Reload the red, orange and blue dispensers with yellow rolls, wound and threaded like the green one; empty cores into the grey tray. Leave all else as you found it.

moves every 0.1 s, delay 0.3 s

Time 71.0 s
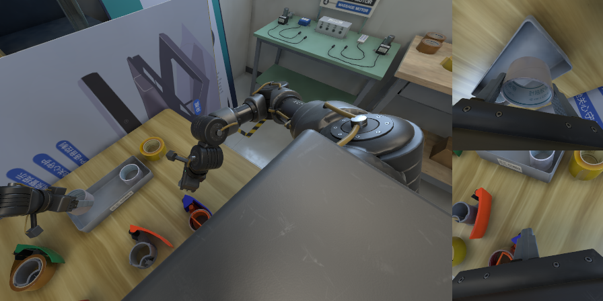C555 R459653320449586501503500600000e538593364 L366663308506594534401501516081e368576227

hold
hold
L499503500
L498507499
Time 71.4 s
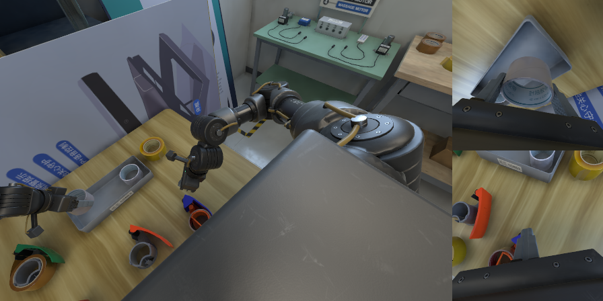C555 R459653320449586501502500600000e538593364 L366663308505594534401500516081e368577227

L498513499500499500500
L498518500
L499524499
L499527500
L500526500500499500500
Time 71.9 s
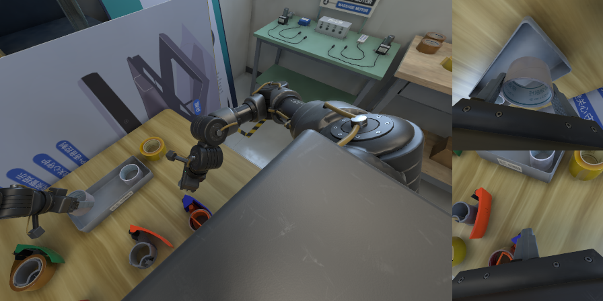C555 R459653320449586501502500600000e538593365 L365666308505594534401500515081e368578227

L500523500
L500517499
L500512500
L500507500
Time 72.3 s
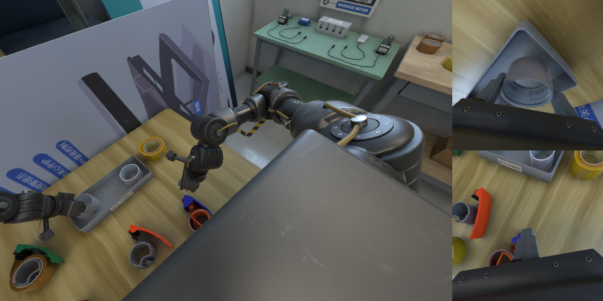C555 R459653320449586501502500600000e538593365 L365676308505594534401500515081e372584230

L501504500
L500502500
hold
hold
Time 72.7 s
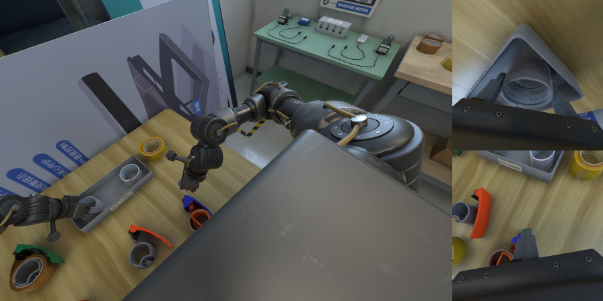C555 R459653320449586501502500600000e538593365 L365682308505594534401500514081e374587231

hold
hold
L500499500500500500511
hold
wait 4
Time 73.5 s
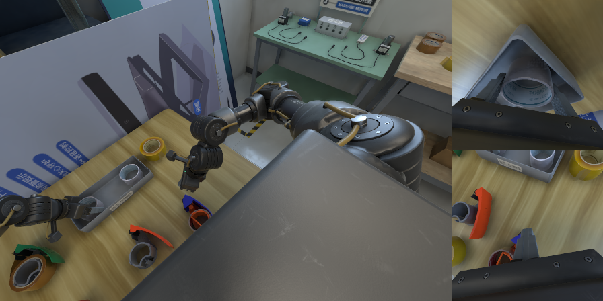C555 R459653320449586501502500600000e538593365 L365682308505594534401500514081e374588231

hold
hold
hold
hold
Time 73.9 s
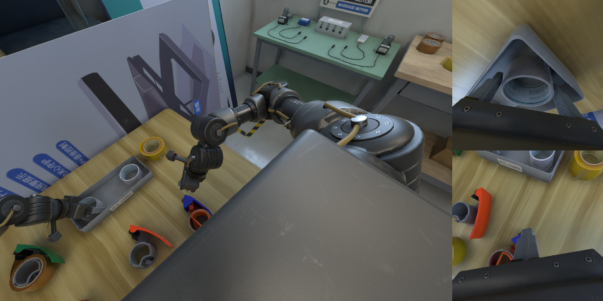C555 R459653320449586501502500600000e538593365 L365682308505594534401500514092e374588231

L500496499
L500490499
L500479500
L501471499500501500500e488481494
L504466497499503501500
L510466492498506501497
L519472485497510503500
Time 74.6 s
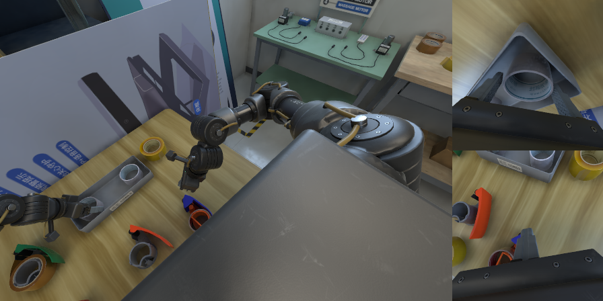C555 R459653320449586501502500600000e538593364 L365678307505594534401500514092e373585230

L527480479496515505500
L536488473495520507497
L540492469494523508497
L544495466494525508497e496490497
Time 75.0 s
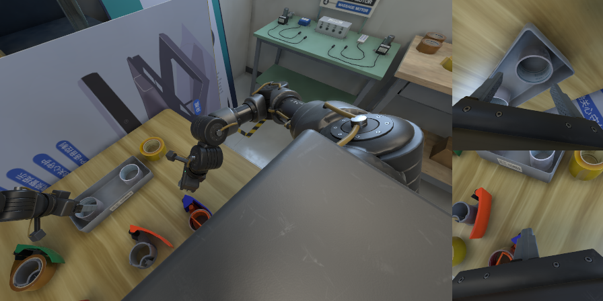C555 R459653320449586501502500600000e538593364 L369665304505595532402498522091e367577225

L543495466494525508497
L543495467496525509497
L543495467497525510497
L543495468497525510497
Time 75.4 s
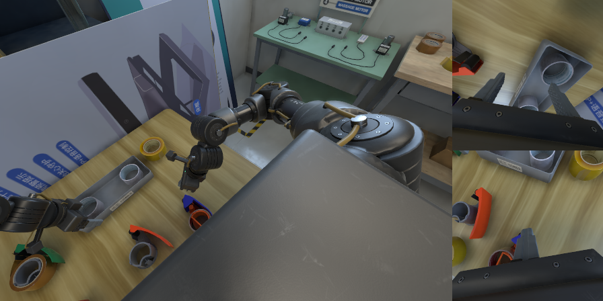C555 R459653320449586501502500600000e538593365 L384661293502597524414490550085e365573222

L542495469498524510497e507491523
L539495473499522509497e509485530
L533496476499519508497e512485533
L524497483498514506497e512489530
